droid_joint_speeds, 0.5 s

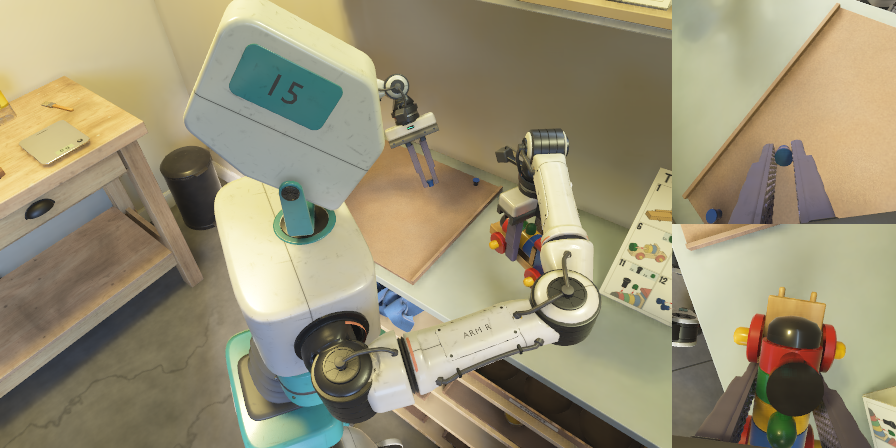R joints 97 10 -84 74 -86 99 -30, 501 -15 172, 1 0 -100, 100 8 1, 52. L joints 84 77 -87 93 -61 73 -96, 463 337 100, 11 -54 -84, -94 21 -26, 17. Torso joints 315. Base. Camera -5 -581 987, 15 69 -70, 94 -32 -12

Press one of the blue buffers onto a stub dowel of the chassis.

[0.08, 0.09, 0.06, 0.04, 0.06, 0.10, -0.18, 0.68, -0.37, -0.10, 0.17, 0.13, 0.91, -0.54, -0.47, 1.00, 0.002, 0.000, 0.000, 0.000]
